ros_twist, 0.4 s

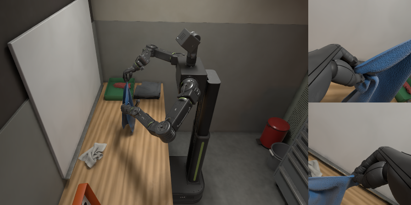R 495 -46 486, 18 25 -95, 98 5 20, 0, tips 13 36 104, 19 41 105, 2 40 106, -11 39 102, -23 39 92. L 493 53 345, 2 -92 -38, -100 -2 -1, 1, tips 6 -35 104, 19 -46 107, 2 -51 109, -11 -39 103, -23 -40 92. Base. Camera 310 1260 1254, -1 -81 -59, -100 0 2

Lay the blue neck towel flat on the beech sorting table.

right_twist: {linear: {x: -0.003, y: 0.002, z: 0.000}, angular: {x: -0.01, y: 0.01, z: -0.01}}
right_gripper: {position: 0.000}
right_thumb: {thumb_x: 0.000, thumb_y: 0.000, thumb_z: 0.000}
right_index: {index_x: 0.000, index_y: 0.000, index_z: 0.000}
right_middle: {middle_x: 0.000, middle_y: 0.000, middle_z: 0.000}
right_ring: {ring_x: 0.000, ring_y: 0.000, ring_z: 0.000}
right_little: {little_x: 0.000, little_y: 0.000, little_z: 0.000}
left_twist: {linear: {x: 0.000, y: -0.005, z: -0.005}, angular: {x: -0.04, y: 0.03, z: 0.00}}
left_gripper: {position: 0.000}
left_thumb: {thumb_x: 0.000, thumb_y: 0.000, thumb_z: 0.000}
left_index: {index_x: 0.000, index_y: 0.000, index_z: 0.000}
left_middle: {middle_x: 0.000, middle_y: 0.000, middle_z: 0.000}
left_ring: {ring_x: 0.000, ring_y: 0.000, ring_z: 0.000}
left_little: {little_x: 0.000, little_y: 0.000, little_z: 0.000}
cmd_vel: {linear: {x: 0.000, y: 0.000}, angular: {z: 0.000}}
